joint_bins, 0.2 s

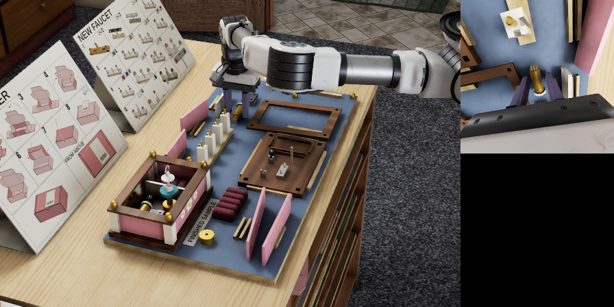R joints -44 99 104 92 -99 -76 -148, 787 -8 38, 0 0 -100, 98 19 0, 33. Torso joints 656. Base. Camera -72 1401 1060, 44 -69 -57, -86 -52 -2

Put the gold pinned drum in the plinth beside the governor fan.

128 128 128 128 128 128 128 35 128 128 128 128
